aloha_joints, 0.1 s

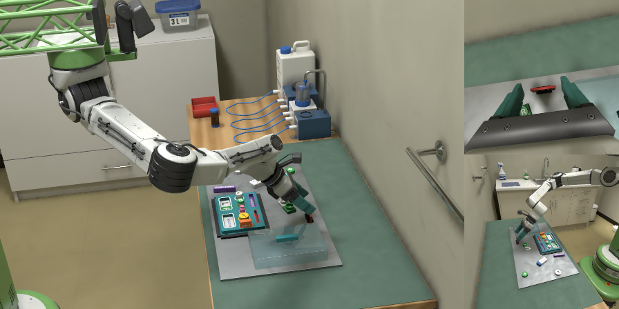R joints 59 80 -106 103 -142 50 63, 898 -54 872, 68 3 -73, 4 -100 0, 74. Torso joints 435. Base. Camera 598 -1555 1861, 6 88 -47, 99 -10 -7
[1.035, 1.396, -1.857, 1.800, -2.483, 0.878, 1.097, 0.79, 0.435, 0.000, 0.000, 0.000]

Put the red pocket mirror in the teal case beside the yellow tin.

[1.011, 1.356, -1.866, 1.740, -2.510, 0.858, 1.092, 0.79, 0.435, 0.000, 0.000, 0.000]
